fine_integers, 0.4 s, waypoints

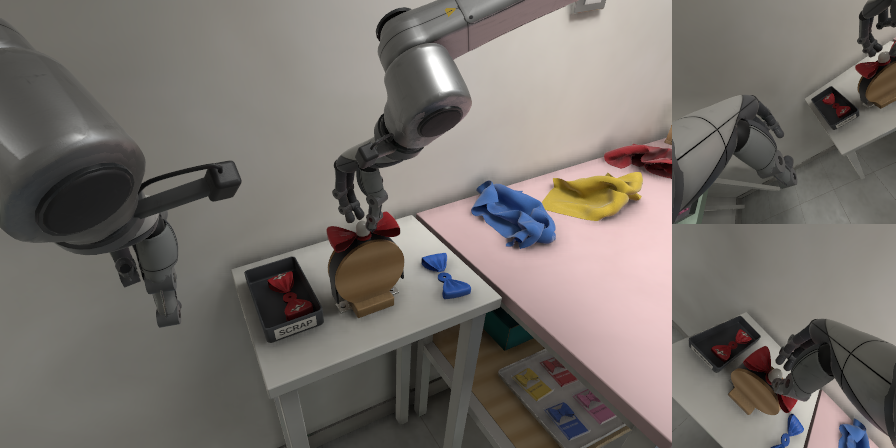R 600 -97 174, 0 -1 -100, 99 14 0, 21, tips 15 32 134, 26 70 135, 7 69 136, -11 43 71. L 506 187 237, 0 0 -100, -100 7 0, 19, tips 16 -26 122, 17 -75 123, 7 -47 80, -11 -43 71. Base. Camera 146 166 520, 75 -36 -56, -48 -88 -7
60019,-9733,17447,20568,23640,-159,2131,1547,3184,13420,2552,6990,13512,696,6880,13567,-1107,4330,7082,50553,18693,23721,-21427,22961,-40,1914,1562,-2585,12213,1723,-7548,12317,697,-4689,8018,-1075,-4335,7081,0,0,0

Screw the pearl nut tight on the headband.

60120,-9736,16980,19227,24815,-34,1194,1586,3325,13425,2553,6324,13515,695,5951,13552,-1110,4366,7039,50556,18829,23687,-21346,23051,-48,1836,1567,-2626,12215,1718,-7548,12312,698,-4691,8029,-1078,-4365,7063,-36,-27,-1
